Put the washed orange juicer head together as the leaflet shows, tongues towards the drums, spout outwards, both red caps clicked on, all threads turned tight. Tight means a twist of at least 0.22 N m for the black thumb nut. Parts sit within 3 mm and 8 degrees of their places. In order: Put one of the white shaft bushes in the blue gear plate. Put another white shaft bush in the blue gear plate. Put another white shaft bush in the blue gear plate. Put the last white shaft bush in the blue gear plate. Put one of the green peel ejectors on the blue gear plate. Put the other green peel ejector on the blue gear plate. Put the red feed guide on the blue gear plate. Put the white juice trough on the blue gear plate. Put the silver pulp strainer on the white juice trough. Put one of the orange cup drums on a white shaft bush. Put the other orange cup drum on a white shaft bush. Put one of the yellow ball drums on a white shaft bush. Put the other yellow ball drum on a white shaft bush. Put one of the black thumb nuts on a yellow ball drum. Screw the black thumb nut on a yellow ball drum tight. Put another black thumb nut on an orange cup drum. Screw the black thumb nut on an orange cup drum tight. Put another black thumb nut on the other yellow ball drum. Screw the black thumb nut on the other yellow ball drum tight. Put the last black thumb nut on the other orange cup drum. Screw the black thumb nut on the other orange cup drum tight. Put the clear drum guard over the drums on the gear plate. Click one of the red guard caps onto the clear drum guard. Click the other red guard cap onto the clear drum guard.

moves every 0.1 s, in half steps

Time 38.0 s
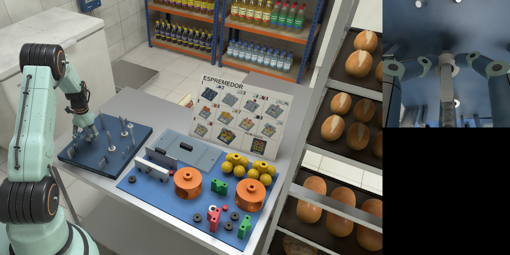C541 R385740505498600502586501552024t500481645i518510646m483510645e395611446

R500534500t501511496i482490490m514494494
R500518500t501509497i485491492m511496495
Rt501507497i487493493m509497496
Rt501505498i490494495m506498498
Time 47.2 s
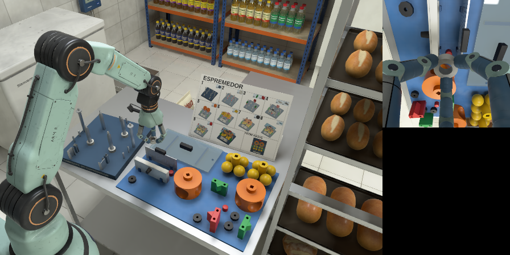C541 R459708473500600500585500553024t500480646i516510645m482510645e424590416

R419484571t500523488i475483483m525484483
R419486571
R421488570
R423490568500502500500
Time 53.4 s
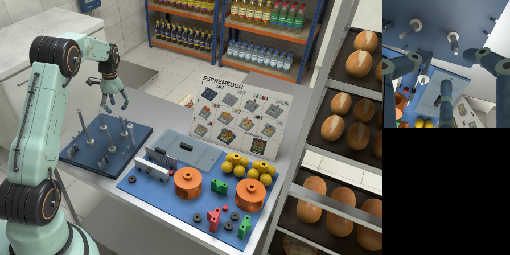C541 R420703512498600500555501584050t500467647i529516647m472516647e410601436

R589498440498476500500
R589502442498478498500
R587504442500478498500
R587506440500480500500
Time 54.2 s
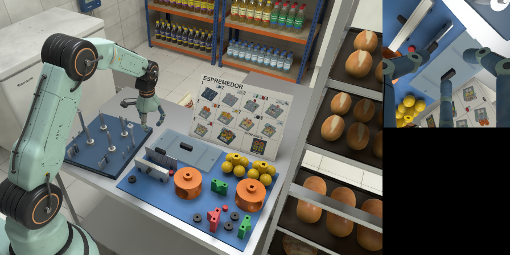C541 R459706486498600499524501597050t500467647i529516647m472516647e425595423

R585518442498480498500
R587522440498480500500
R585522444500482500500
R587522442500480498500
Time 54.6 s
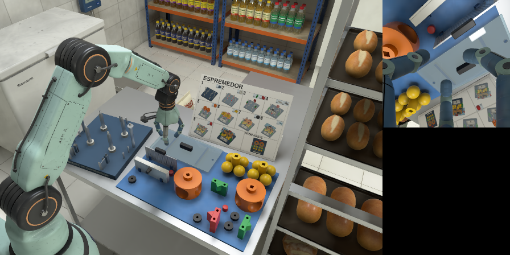C541 R478710473498600499510501600050t500467647i529516647m472516647e434597420

R585524442500478498500
R585526444500480498500
R587528442500478498500
R583528443500476498500
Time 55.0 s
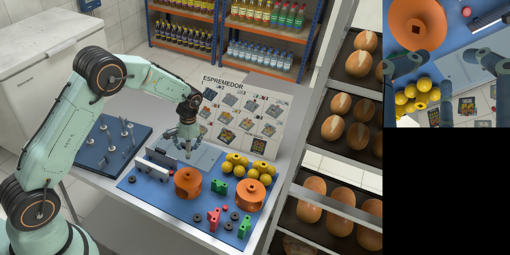C541 R497716460499600500493500600050t500467647i529516647m472516647e444601416

R583532443498476498500
R581534445498474498500
R580536447500470498500
R573540452500468498500
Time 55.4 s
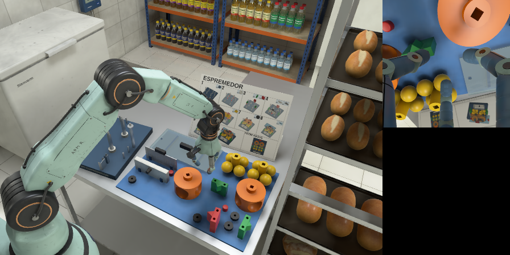C541 R516723448499600500472500596050t500467647i529516647m472516647e456609413

R562540458500466498500
R542534471500468498500
R523526486500474498500
R509514495500484498500
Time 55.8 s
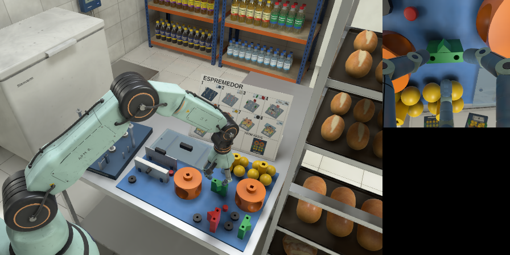C541 R526731441499600500450500587050t500467647i529516647m472516647e463616411

hold
R500500500500500500500
R500500500
R500504500
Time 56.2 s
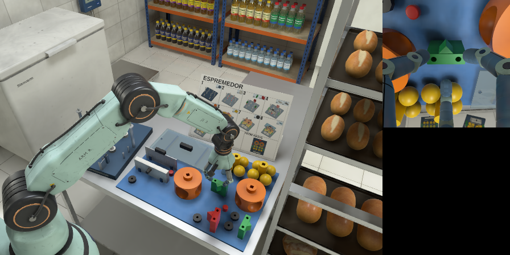C541 R526732441500600500449500586050t500467647i529516647m472516647e463617411

R498522500
R498542500t500504500i496498500m503498500
R500548500t500507498i492496497m509495497
R502538500t500503500i496498500m503498500
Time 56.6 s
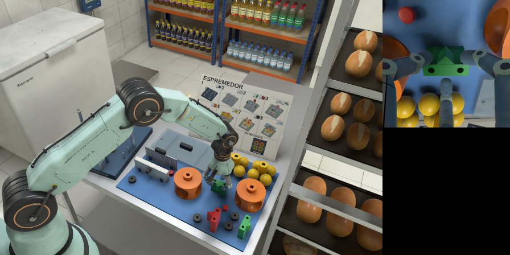C541 R526740441499600500449500586039t500472646i524514645m477513646e465621412

R500522500t500507498i491495497m510495497
Rt500499501i502501501m499501501
Ri502501501m497502501
Rt500502501i499500501m502499501
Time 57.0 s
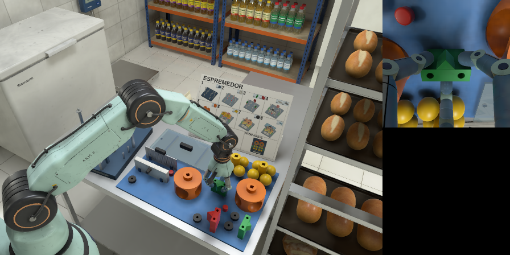C541 R526742441500600500449500586038t500473646i523513646m477513646e466622413

Ri497499501m503498501
Rt500505500i496498500
Rt500504500i496498500m503498500
Rt500504498i494497497m506496497
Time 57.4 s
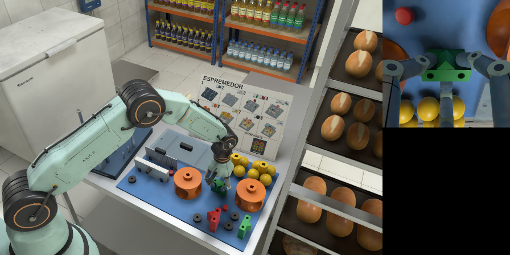C541 R526742441500600500449500586029t500478647i520511647m480511647e466622413

Rt500513494i484491491m518489490
Rt500520489i476486484m527484482
Ri477489487m528484482
Ri479493489m528483481
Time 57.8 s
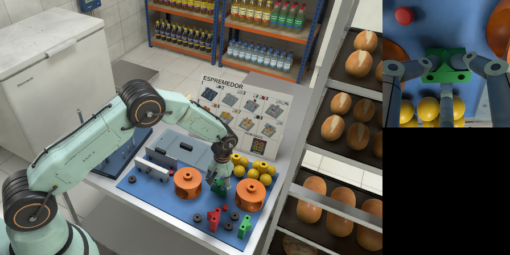C541 R526742441500600500449500586021t500482644i515506643m482511646e466622413

Rt500517491i478493488
Rm528482480
R500496500
R500474500i477494487m529482479
R498450500500502500500
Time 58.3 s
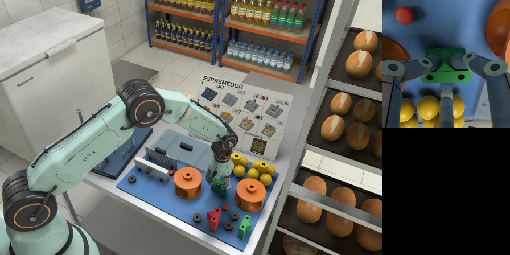C541 R526739441500600500449500586021t500482644i515506643m482511646e465621412

R487430504500516500500m529481479
R474418512500532500500i476495487
R454420522500538500500
R436428532500540502500
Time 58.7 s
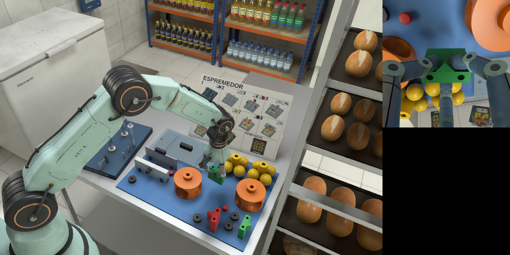C541 R520723444500600500466500594020t500482644i515506643m482510646e457609411

R423436537500536502500i477496488m528482480
R418446539500532502500
R412454542500532502500
R412460542500528502500
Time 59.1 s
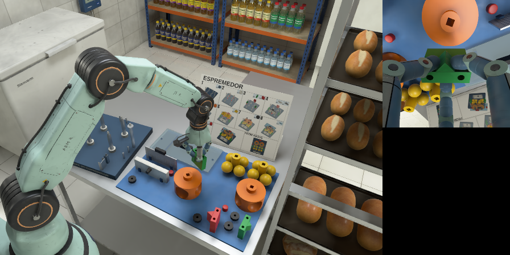C541 R502711452500600500492500600020t500482644i514507643m482510646e444598411

R409464543500528502500
R409468543500526502500
R407472545500526502500i477497488m528481479
R407474543500526502500
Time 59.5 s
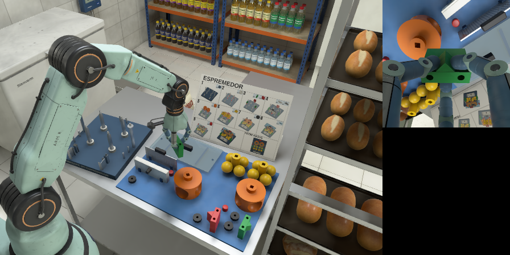C541 R482703462500600500513500599020t500482644i514507643m481510646e431591411

R407478543500526502500
R407482545502526500500
R407486545502528500500t499517491i478498489m529482479
R405488545500528502500
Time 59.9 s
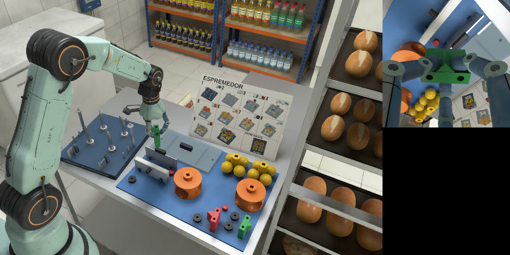C541 R461699471501600500533500594020t500483644i514507643m481510646e421587412

R405492545500530502500
R405498547500532502500
R405504547502534502500t499516492m530482478
R409514543502538502500
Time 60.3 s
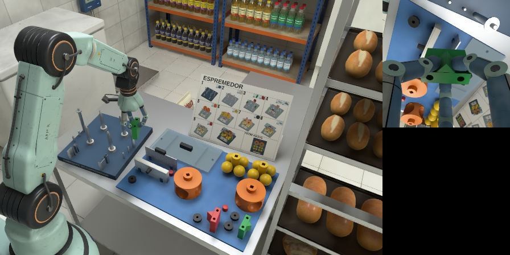C541 R440698481500600500555500584020t500483644i513508643m480510646e415586414

R421528537500544502500
R438540530500544500500
R465554516502534500500t499515492i479498490m531482478
R489562506502520502500
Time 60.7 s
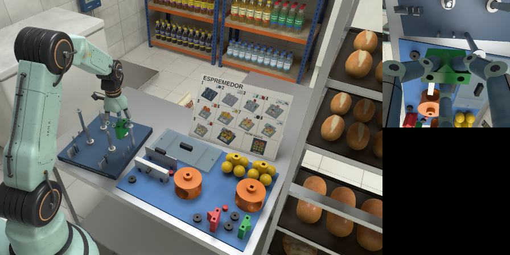C541 R427707488501600499577500563021t500483644i513508643m480510646e411590422

R500570500
R502574500
R500560500
R500542500
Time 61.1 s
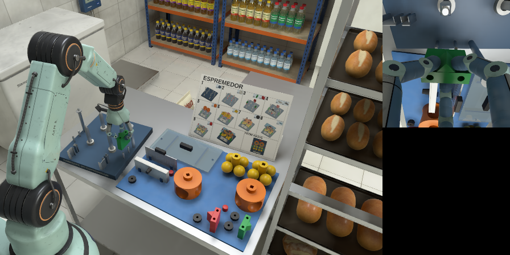C541 R426722488500600499579501561021t500483644i513508644m480510646e414596429

R500520500t499515492m531482477
R500506498t499515492i480499490
Rt499514492
Rt499514493i480499491
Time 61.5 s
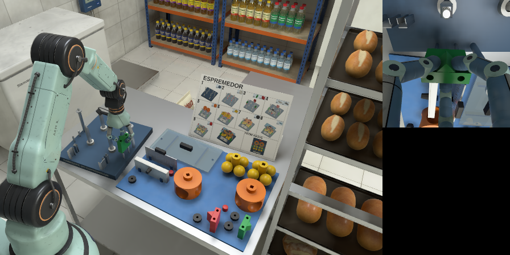C541 R426725488500600500579501561021t500483644i514508644m481510646e414598431

R500500500t499514493
R500504502498498498500t498514493
R500508502499496496500t498514493
R500508502499494494500t498514493
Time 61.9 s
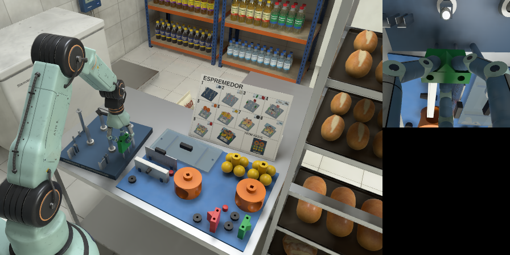C541 R426726488501600499579500562021t500483644i514508644m481510646e414598431

R498508500497494493500t498514493
R498512500t498514493i480500491
R500518500t498514493m532482476
R500526500500498500500t498514493
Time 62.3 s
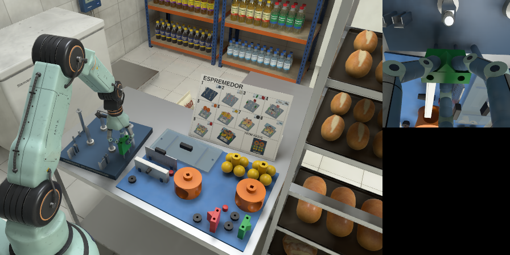C541 R426729488504600498577498564021t500483644i514508644m481510646e413600433

R500532500t498511494i483501493m529483479
R500534500t499507497i488502496m524486485
R500532500t499504498i492503498m520488488
R500520500t499503499i494503499m517490491
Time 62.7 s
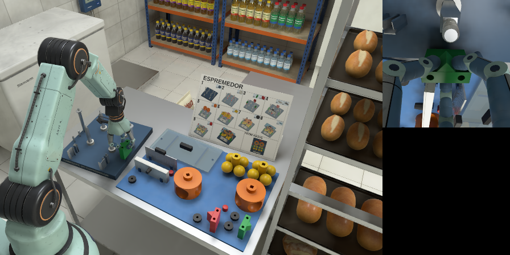C541 R426736488504600498576498565021t500483645i514508644m481511646e414604437

Rt499501499i496504499m514492492
Ri498504500m513493494
R500502500t499501500i499504500m512494495
Ri497504500m513493494
Rt499503499i495502499m516492492
Rt500502499i497501499m508496496
Rt500500499i500500499m500499500
Rt500497500i502501500m498501500
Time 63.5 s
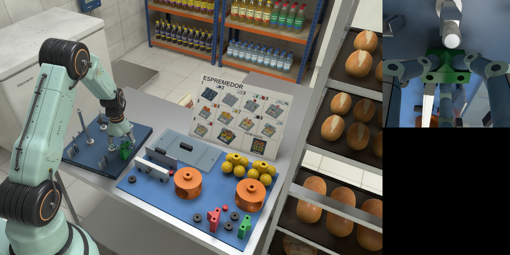C541 R426736488504600498576498565024t500481645i515508644m479511646e414604438

Rt500495500i504503500m497502500
Rt500495501i504503501m497502500
Rt500497500
Rt500497501i504502501
Rt500497501i504503501m499501500
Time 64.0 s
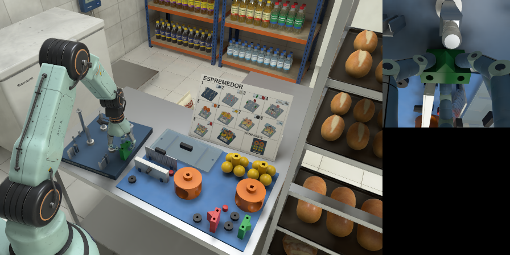C541 R426737488504600498576498565034t500476645i520511645m476513646e414604438

R500486500t500497501i504503501
R500462500i503502501m500501500
R500436500t500494501i506503501m496503500
R500418500
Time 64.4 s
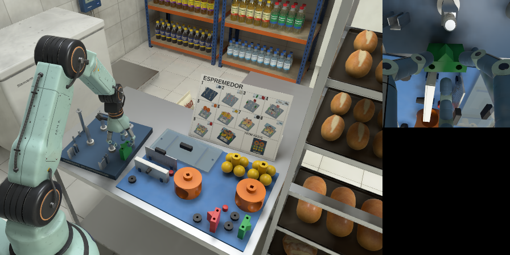C541 R426729488504600498576498565041t500472646i524514646m475514646e413600433

R500418498500504500500
R505426497500510500500t500498500i502501500
R518442489500516502500
R537458474500524502500
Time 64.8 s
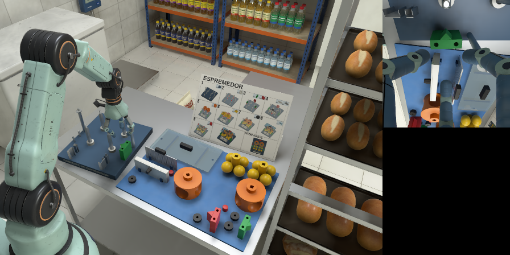C541 R428712487504600498581498559049t500467647i528516646m471516646e412592424

R558470455500530502500
R575480444500530500500
R584488437500526500500
R586496438500524500500
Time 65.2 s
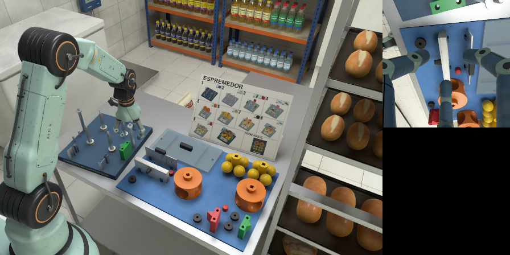C541 R443708475502600498591499541050t500467647i528516646m471516646e417588416

R588500434498522500500
R588502434498520500500
R588506434500520500500
R586508436500518500500
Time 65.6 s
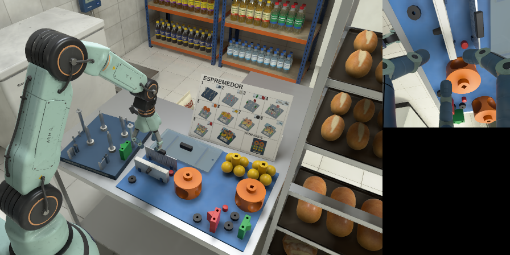C541 R462708461501600498597500525050t500467647i528516646m471516646e423587410

R588510436498516500500
R586510438498516498500
R586512438500518498500
R586514438500516498500
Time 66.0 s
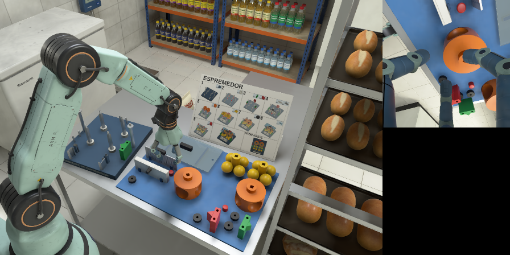C541 R481710447500600498599500512050t500467647i528516646m471516646e432589407

R588516436500516498500
R586516436500518500500
R584516437500516500500
R586518436498516498500
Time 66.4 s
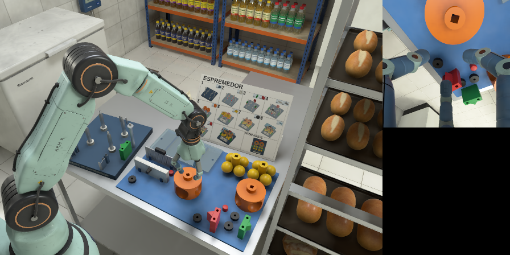C541 R501714433499600499600501499050t500467647i528516646m471516646e443593404

R586520436498518498500
R584522437500518498500
R586524436500520498500
R586524436500520500500
